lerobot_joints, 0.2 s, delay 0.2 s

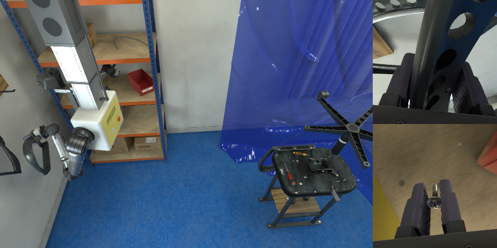R joints 61 18 82 124 128 87 -33, 145 -706 400, -8 -61 -79, -99 13 0, 15. L joints 22 0 -38 130 -59 -98 103, 472 147 429, 82 54 -19, -36 23 -90, 44. Torso joints 372. Base. Camera -691 1005 1585, 8 -69 -72, -99 -11 -1
{"right_j1.pos": 61.2, "right_j2.pos": 17.7, "right_j3.pos": 82.0, "right_j4.pos": 124.0, "right_j5.pos": 127.9, "right_j6.pos": 87.4, "right_j7.pos": -33.0, "right_grip.pos": 16, "left_j1.pos": 21.7, "left_j2.pos": 0.4, "left_j3.pos": -37.6, "left_j4.pos": 130.0, "left_j5.pos": -59.0, "left_j6.pos": -98.4, "left_j7.pos": 102.6, "left_grip.pos": 47, "t1.pos": 371.9, "forward.pos": 0.0, "left.pos": 0.0, "turn_left.pos": 0.0}

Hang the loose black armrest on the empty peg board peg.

{"right_j1.pos": 62.7, "right_j2.pos": 20.8, "right_j3.pos": 81.5, "right_j4.pos": 124.2, "right_j5.pos": 124.6, "right_j6.pos": 86.9, "right_j7.pos": -29.0, "right_grip.pos": 13, "left_j1.pos": 27.0, "left_j2.pos": -7.1, "left_j3.pos": -42.0, "left_j4.pos": 123.0, "left_j5.pos": -61.1, "left_j6.pos": -96.1, "left_j7.pos": 91.9, "left_grip.pos": 37, "t1.pos": 373.3, "forward.pos": 0.0, "left.pos": 0.0, "turn_left.pos": 0.0}
